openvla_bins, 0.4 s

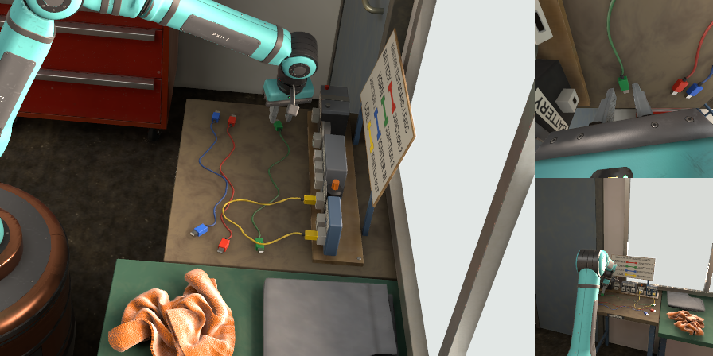R 32 -150 2163, -17 55 82, -95 12 -28, 30. Camera 1312, 10 -76 -64

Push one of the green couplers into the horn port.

128 130 129 127 128 128 69
